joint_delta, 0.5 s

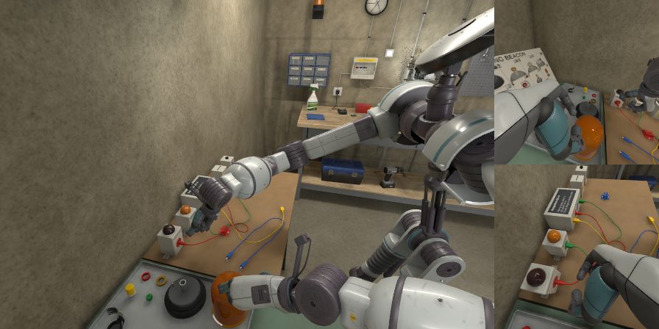R joints 75 1 -68 65 34 -99 172, 831 133 113, 52 33 -79, -20 -85 -49, 12, tips 24 36 133, 26 81 135, 9 55 93. L joints 62 90 -68 119 61 -24 79, 601 397 220, 22 -60 -77, -94 -34 0, 11, tips 24 -36 133, 26 -81 135, 8 -54 93. Torso joints 547. Base. Camera 543 801 803, 10 -87 -49, -99 -11 -1

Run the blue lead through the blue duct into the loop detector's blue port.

R497560447609487505380501t500500500i500500500m500500500 L500500500500499500501500t500500500i499499500m500500500 B500500500
